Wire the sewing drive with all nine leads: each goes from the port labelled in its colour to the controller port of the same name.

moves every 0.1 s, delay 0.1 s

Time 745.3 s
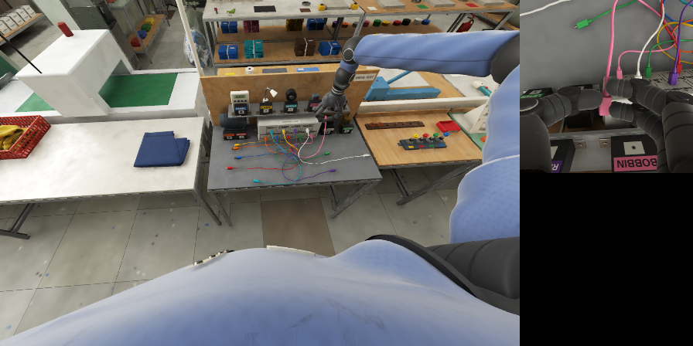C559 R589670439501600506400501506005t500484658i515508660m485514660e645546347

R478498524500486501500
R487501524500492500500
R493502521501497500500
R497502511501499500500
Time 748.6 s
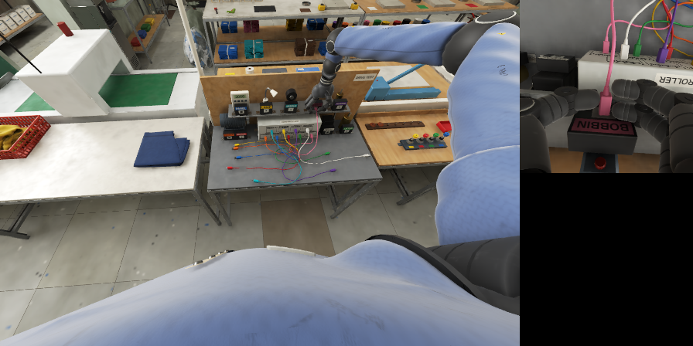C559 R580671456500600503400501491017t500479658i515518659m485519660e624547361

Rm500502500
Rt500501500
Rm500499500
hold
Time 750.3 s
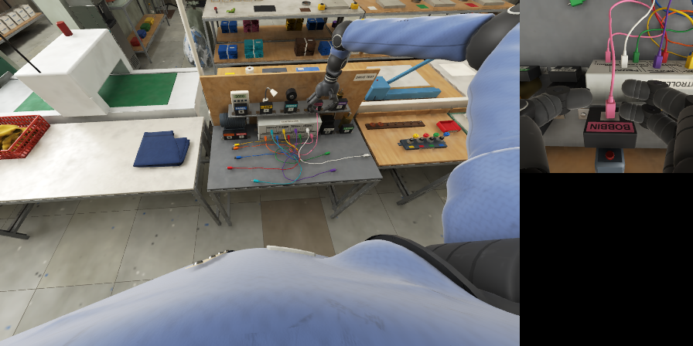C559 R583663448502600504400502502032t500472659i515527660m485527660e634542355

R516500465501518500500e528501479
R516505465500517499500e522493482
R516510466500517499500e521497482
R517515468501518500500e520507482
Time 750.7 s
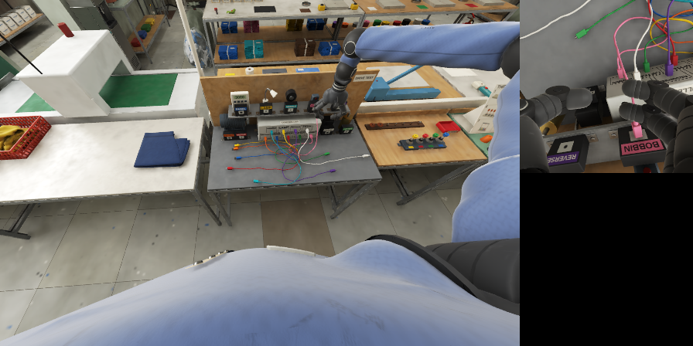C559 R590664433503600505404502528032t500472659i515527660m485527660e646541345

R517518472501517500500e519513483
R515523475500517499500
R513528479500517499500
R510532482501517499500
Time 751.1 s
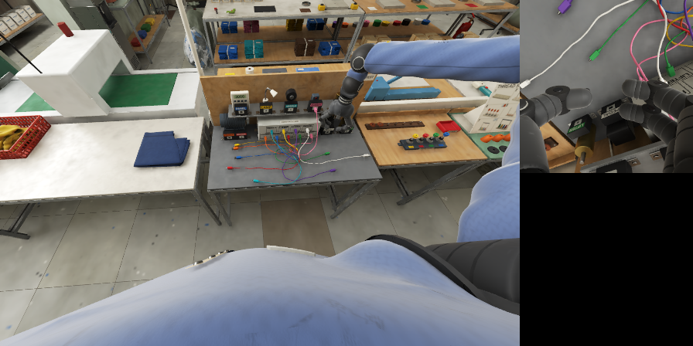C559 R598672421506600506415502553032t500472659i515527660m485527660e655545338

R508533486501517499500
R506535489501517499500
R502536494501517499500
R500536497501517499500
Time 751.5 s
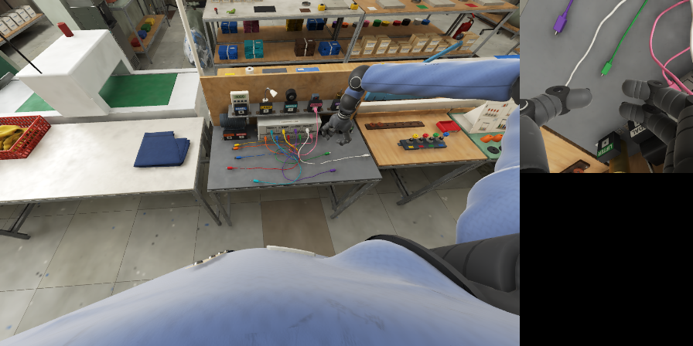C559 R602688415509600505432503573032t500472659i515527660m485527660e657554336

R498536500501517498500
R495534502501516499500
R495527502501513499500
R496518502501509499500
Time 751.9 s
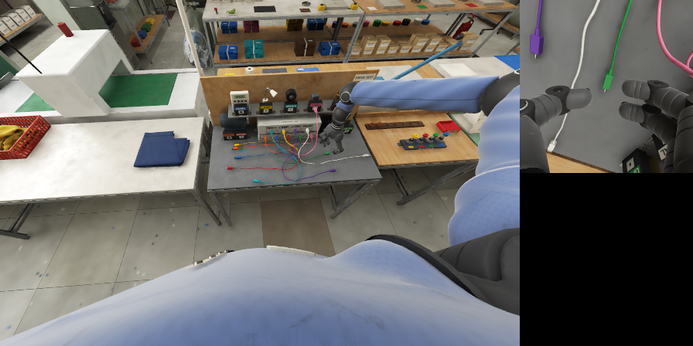C559 R602705415511599502454503589032t500472659i515527660m485527660e652565340

R497508501
R499501499501501500500
hold
hold
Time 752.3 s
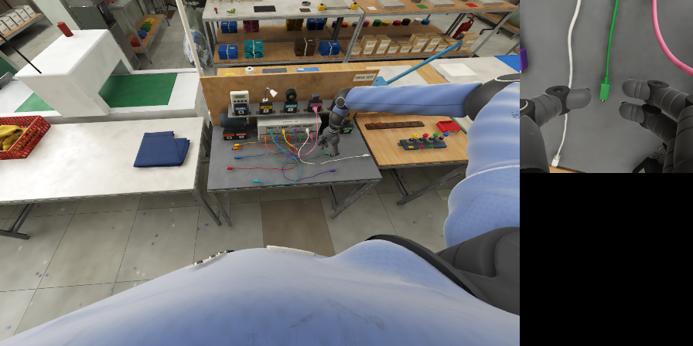C559 R601710416512599502461503592032t500472659i515527660m485527660e649569341

hold
hold
hold
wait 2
R500502499504498501500t500507500i500495500m500495500
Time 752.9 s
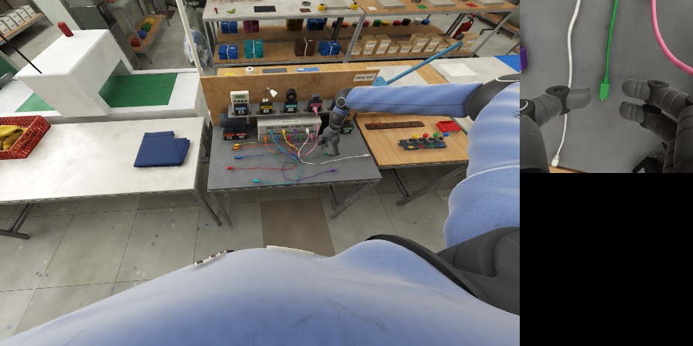C559 R601710416512599502461503592032t500472659i515527660m485527660e650569341

R500507498507495502500
R501510497509493502500i500495500m500495500e516503484
R501510497510493502500t500503500i500495500m500495500
R500509498507496502500i500496500m500496500
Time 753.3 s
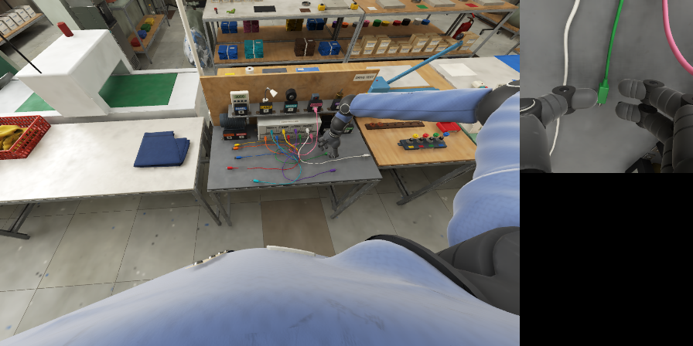C559 R602714416509599514454492589021t500478659i515522660m485522660e654569337

R499508498503498502500t500498500i500499500m500499500
R499508499t500502498i500496499m500497499
R500507499501500500500t500502500i500499500m500499500
R500503499t500503498i500497499m500497499
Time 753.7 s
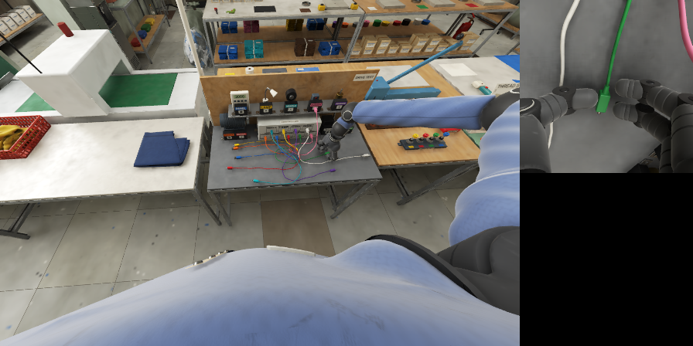C559 R602718416507598518452487587016t500479658i515518660m485518660e657571333

Rt500501500i500501500m500500501
hold
Rt500504501i500495500m500496500
Ri500495500m500495500
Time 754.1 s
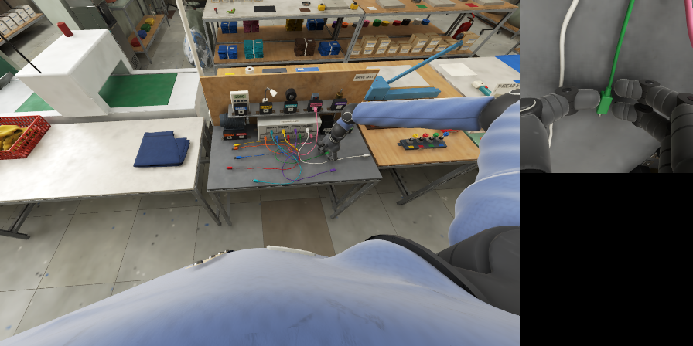C559 R602719416507598519452487587014t500481658i515518660m485518660e657572333

Rt500504500i500495500m500495500
Rt500499500i500495500m500500499
Ri500495500
R499499499t500500499i500499499m500499499
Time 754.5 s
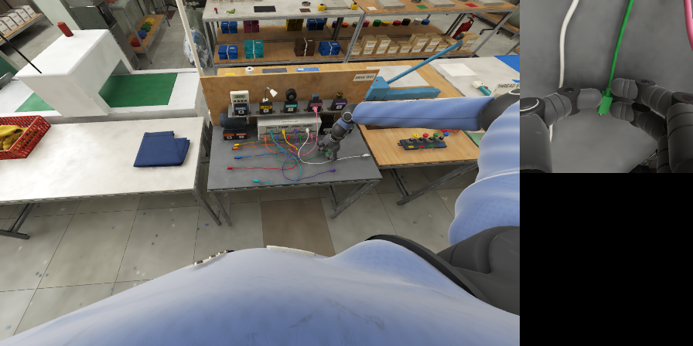C559 R602718416507598519452487587009t500483659i515513661m485515660e657572333

Rt500506497i500497497m500494498
Rt500512494i500493495m500490496
Rt500515491i500489494m500487494
Rt500515491
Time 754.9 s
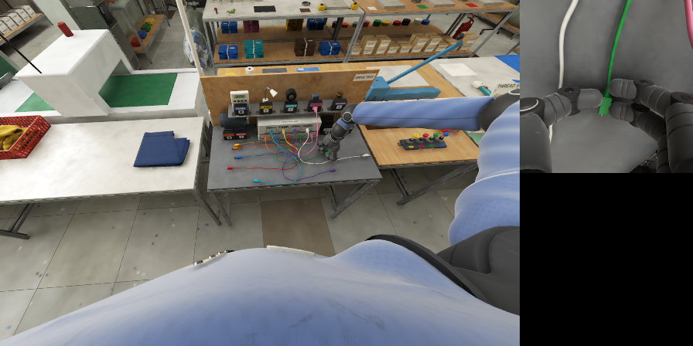C559 R602719416507598519452487587006t500484659i515511659m485514659e657572333

Ri500489494
Rt500515491m500487494
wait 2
R500488499500498500500
R501478500500496500500
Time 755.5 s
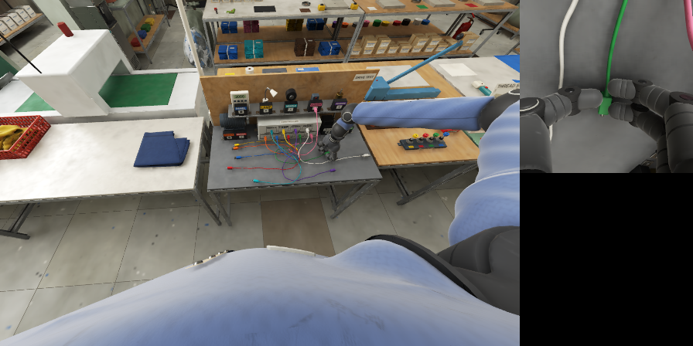C559 R602719416507598519452487587005t500484659i515510659m485513660e657572333

R506475502499491499500
R511477504498486499500e505486497
R518480507498483499500e506485496
R522483509498483499500e506489495
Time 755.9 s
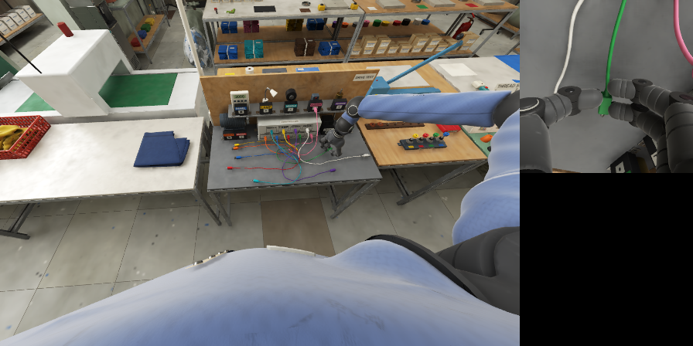C559 R605710417506598518441489580005t500484659i515510659m485513660e660567331

R523488510498483499500e505492495
R524491511499483499500e502491499
R525494510499483498500e500494501
R525495511499483498500
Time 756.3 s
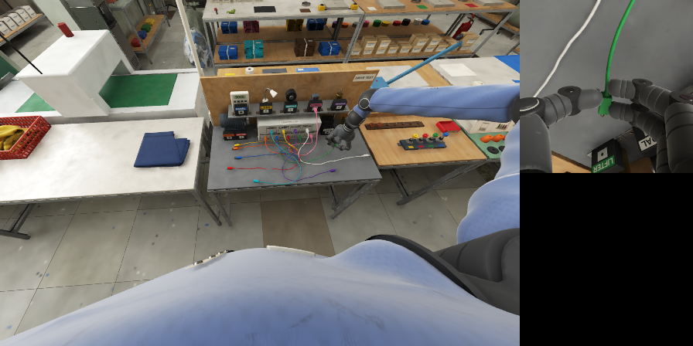C559 R615705422502599517421491561005t500484659i515510659m485513660e662561329

R525497512499483498500
R524499513499482498500
R523500514500482498500
R523502514500483498500
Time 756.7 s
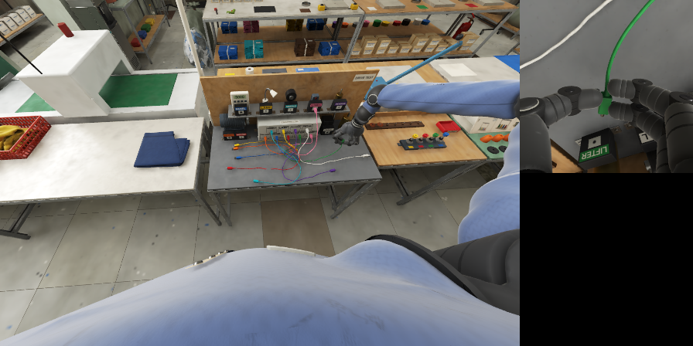C559 R626705427500599515408495538005t500484659i515510659m485513660e662560329

R522503515500483498500
R520504517500483498500e486502515
R519506517500483498500
R518506519500483498500
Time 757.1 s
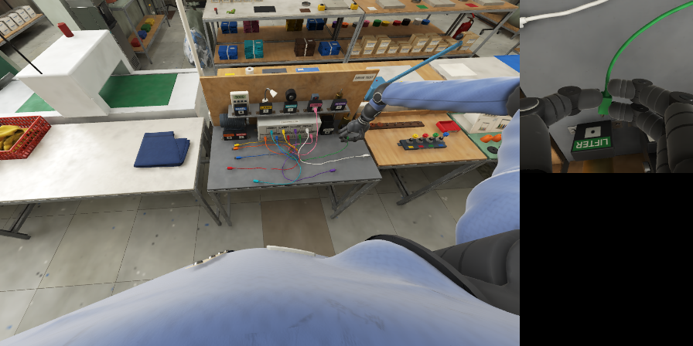C559 R636707435499599514401497512005t500484659i515510659m485513660e659560333

R515509520500483497500
R512510521501485497500
R507508521501491498500e478521517
R503506518500496499500e478523515
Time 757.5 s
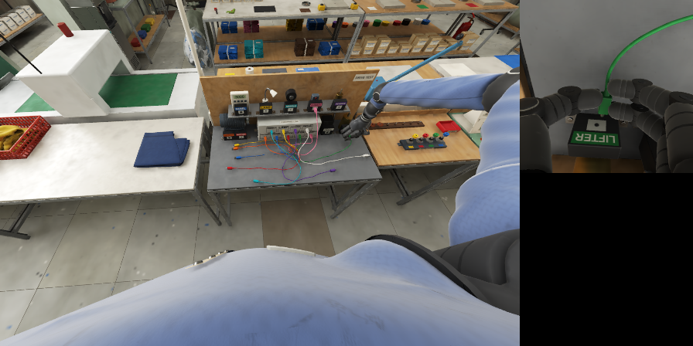C559 R644712444498599513401500486005t500484659i515510659m485513660e651563341

R500504510
hold
hold
R499497499501500500500
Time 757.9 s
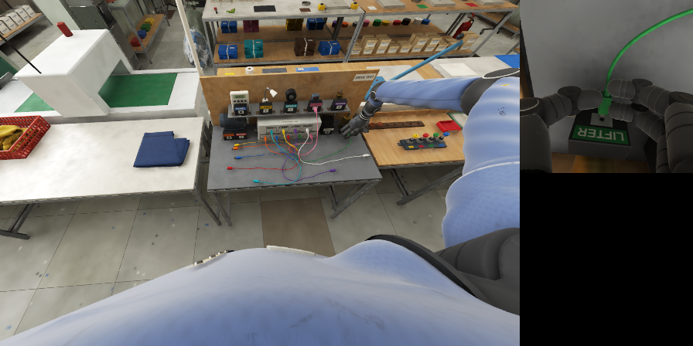C559 R645714449498599513402500483005t500484659i515510659m485513660e646567344

R499497499
hold
R499499499501500500500
R499500500502500500500
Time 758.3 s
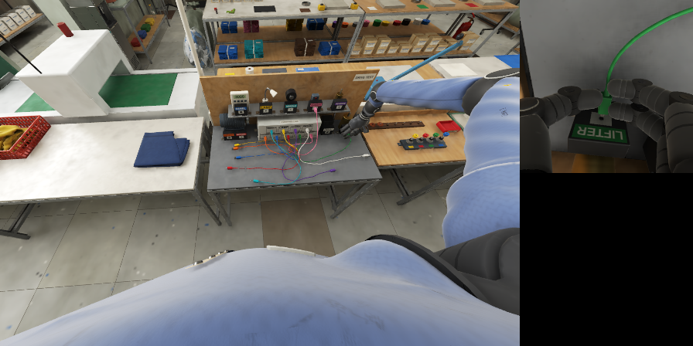C559 R645714449498599514402500483005t500484659i515510659m485513660e646567344

R499500501503500501500
R499499502
R499498502
R498498503
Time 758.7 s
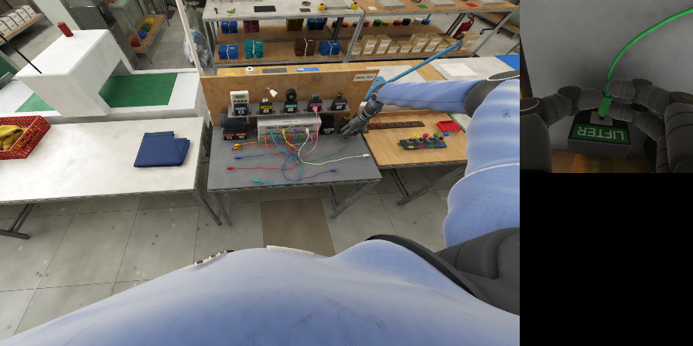C559 R645715450497599516402500483005t500484659i515510659m485513660e647568343

R499498503
R499498504
hold
hold
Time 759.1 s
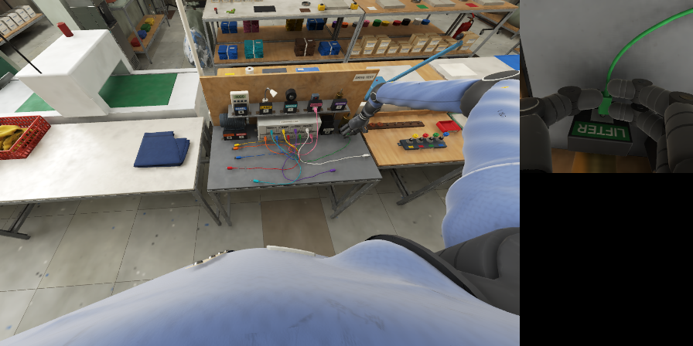C559 R645715452497599516402500483005t500484659i515510659m485513660e646569344

R498498505t500518488i500488493m500484492
R498498507t500521485i500485491m500481490
R498498508t500522485i500484491
R498497509
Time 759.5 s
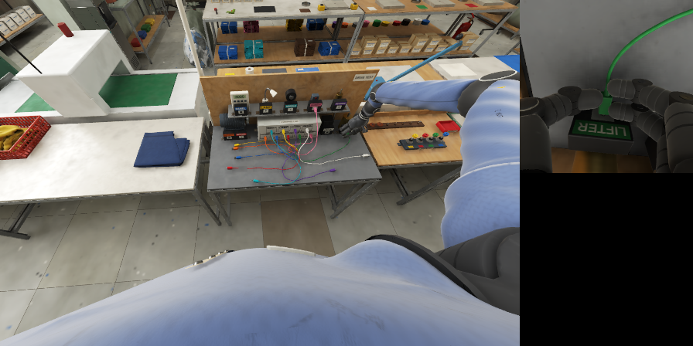C559 R645715453497599516402500483005t500484659i515510659m485514660e645569345

hold
R498498505
hold
hold
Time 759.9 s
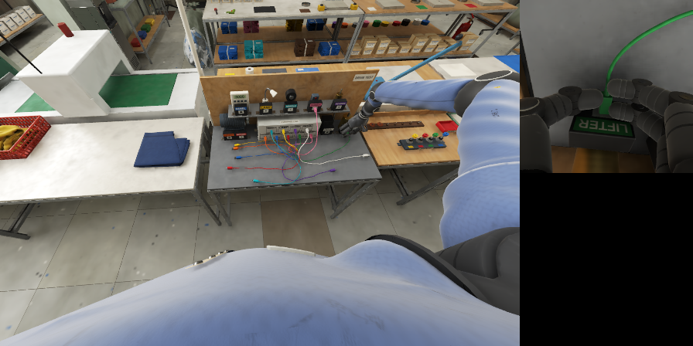C559 R645715454497599516401500483005t500485659i515510659m485514660e644569346

R498498502
R499498499
Rt500515489i500490494m500487492
Rt500502496i500503499m500499498
Rt500493499i500511501m500508500
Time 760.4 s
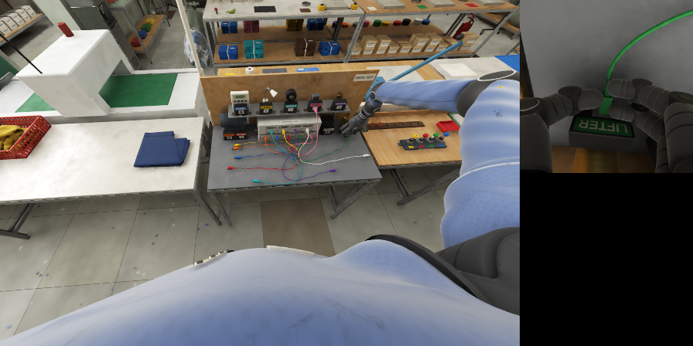C559 R645715453497599517401500483005t500484659i515510659m485514660e645569345

Rt500491500i500513502m500509501
Rt500491501i500512502m500509501
Rt500496501i500505501m500504500
Ri500501500m500501500
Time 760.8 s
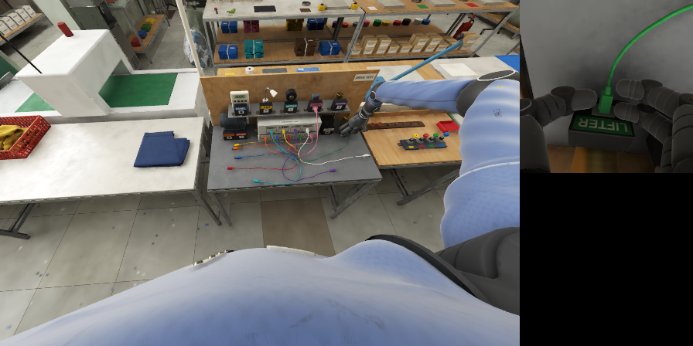C559 R645715453497599517402500483023t500476658i515522660m485522660e645569345

Rt500501500
hold
hold
hold
R500488494500501500500t500496500i500504500m500504500
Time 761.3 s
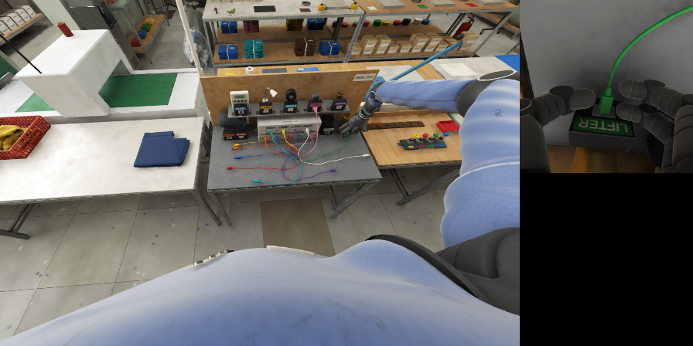C559 R645714453497599517402500483025t500476658i515523660m485523660e645569345

R500479490500503500500
R501478486500509500500t500496500
R501484484500514500500
R502488482499517500500
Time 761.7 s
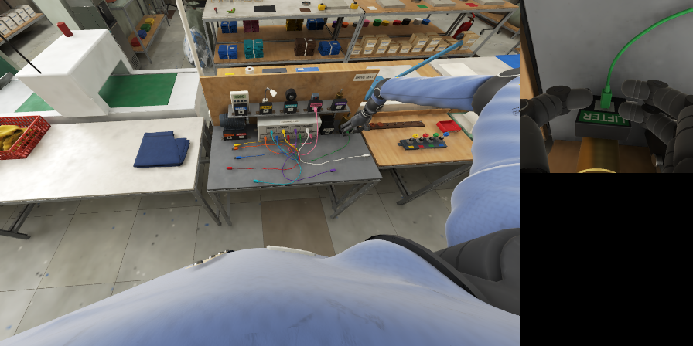C559 R645708450498599517401500489032t500472659i515527660m485526660e651565340

R503490482499518500500e508498493
R504490481499518500500
R503490481499518500500
R505492479499518500500
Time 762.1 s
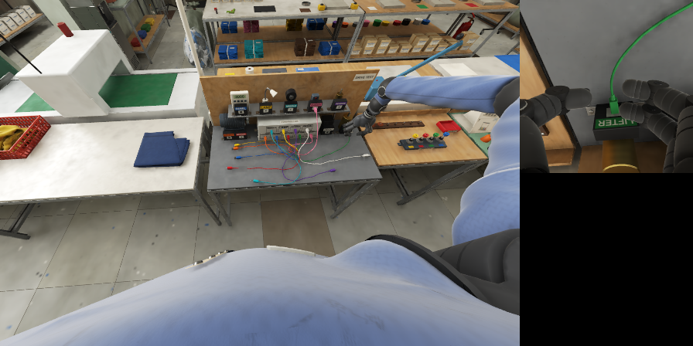C559 R647704443503599516401500516033t500472659i515527660m485527660e657562334

R505494480499517500500
R507495480498518500500
R505495481499518500500
R507496480499518500500
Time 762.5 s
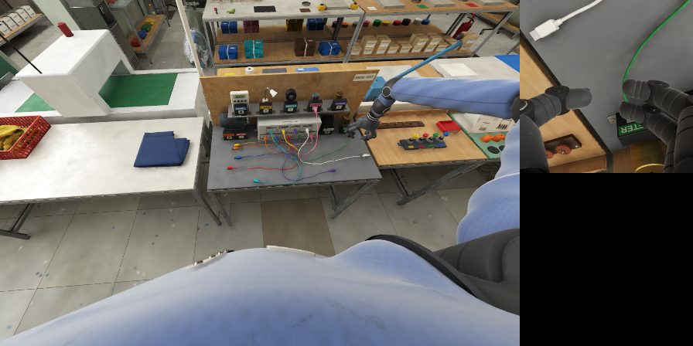C559 R650702434507599513410500543033t500472659i515527660m485527660e662562329

R507498480499518500500e504502495
R507499481499518500500
R507500481499518500500
R508501481499518500500
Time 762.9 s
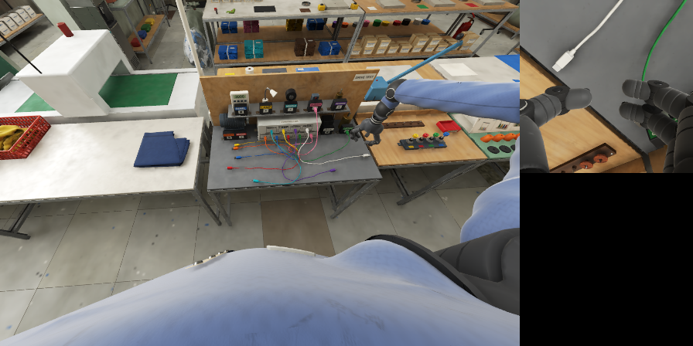C559 R653701426510599510425501566033t500472659i515527660m485527660e666562324

R508503481499517501500
R508505481499518501500
R507506483499518500500
R506509484499518500500
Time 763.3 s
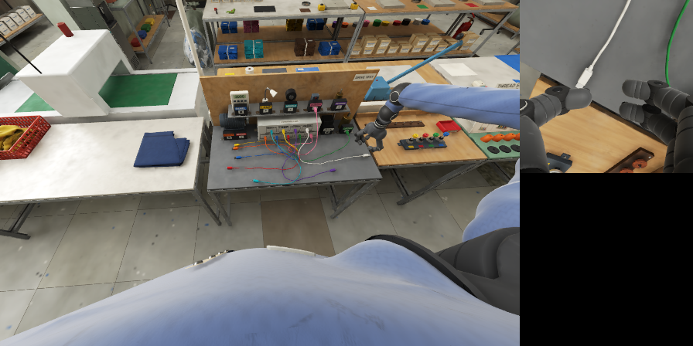C559 R657703418512599506446501584033t500472659i515527660m485527660e669564320

R506510486499517500500e498508500
R504511489500515500500e497507502
R501509493500511500500
R500504496500506500500
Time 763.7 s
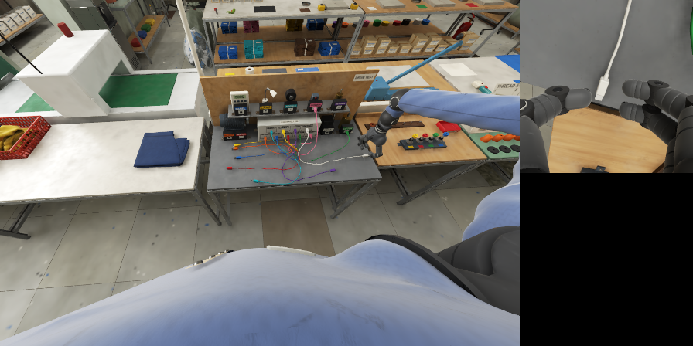C559 R660709412512599502470502595033t500472659i515527660m485527660e669567319

hold
hold
hold
R500506500500499500500t500507500i500495500m500495500
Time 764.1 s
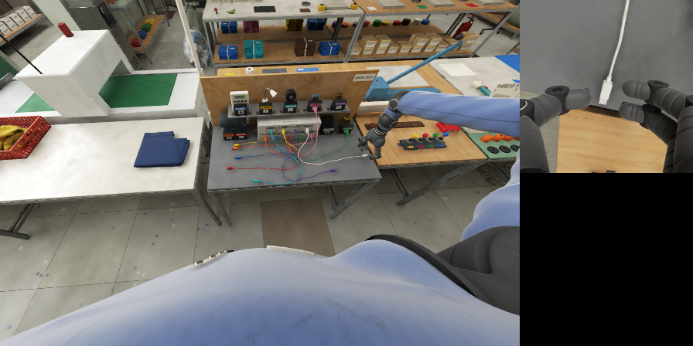C559 R660710411512599501475502597033t500472659i515527660m485527660e669568319

R501513500
R500513500i500495500m500495500
R500508500500499500500t500503500i500495500m500495500
R500505499i500495500m500496500
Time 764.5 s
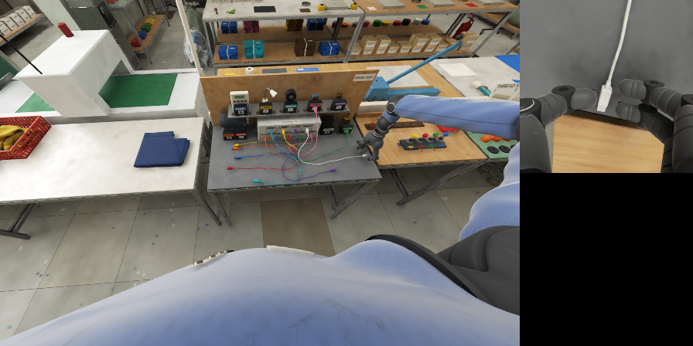C559 R661716412512599501474502597021t500478659i515522660m485522660e668570320

R499505498t500502500m500497500
R499505498t500500499i500498499m500498499
R499504499t500504497i500496498m500495498
R499502500t500500499i500499499m500499499
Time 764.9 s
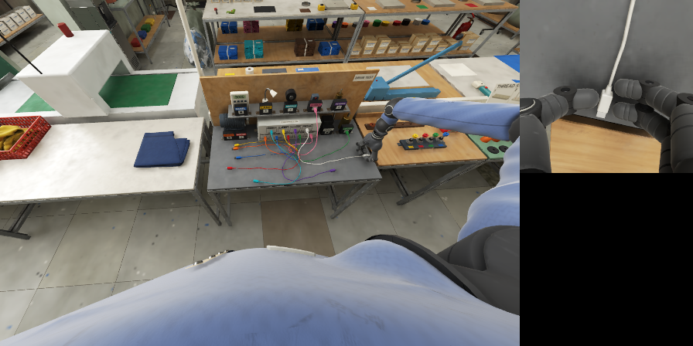C559 R661719412512599501473502596016t500480658i515518660m485518660e667572321

Rt500503499i500497499m500497499
Rt500499502i500502501m500502501
R499497499t500502502i500497501m500497501
Rt500504501i500496501m500496501
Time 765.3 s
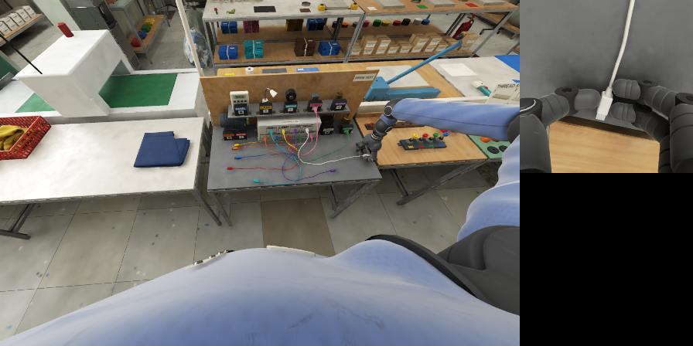C559 R661719412512599501473502596012t500481658i515516659m485516659e667572321

Rt500505500
Rt500499500i500495500m500501500
Rt500503498i500497498m500497498
Rt500509495i500493496m500492496
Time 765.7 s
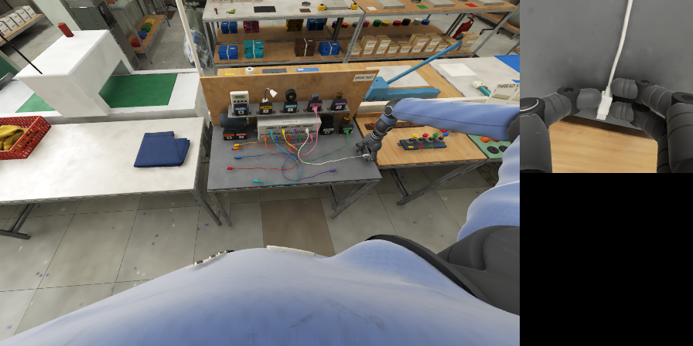C559 R661719412512599501473502596009t500482659i515513661m485515660e667572321

Rt500515492i500490494m500488494
Rt500515492i500489494m500487494
Rt500514491
Rt500514491i500489494
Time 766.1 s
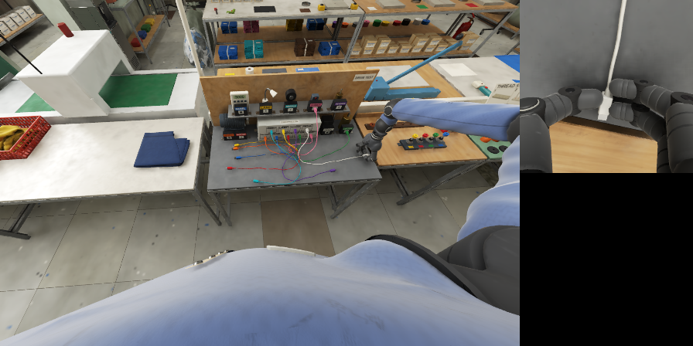C559 R661719412512599501473502596006t500485659i515512660m485514660e667572321

Rt500515491
Ri500489494
hold
R499496499
R498488499500498500500
R497478499500495500500
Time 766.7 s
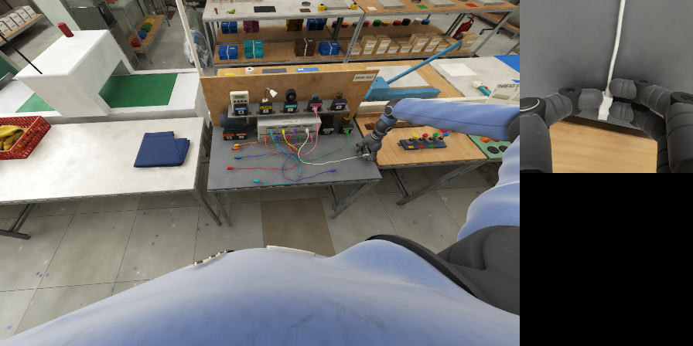C559 R661719412512599501473502596006t500485659i515512660m485514660e667572321

R492473500500490500500
R487474501500485500500e502486501
R482477504500482500500
R478480505500481500500
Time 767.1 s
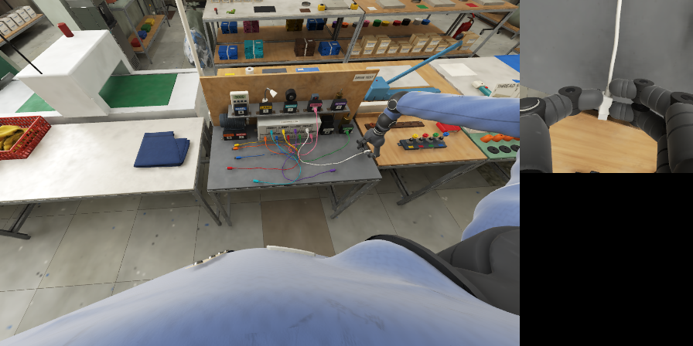C559 R658709413512599503459502591006t500485659i515512660m485514660e669566319

R475485506500481500500
R474489507500482500500
R473492508500482500500
R472494509501481501500
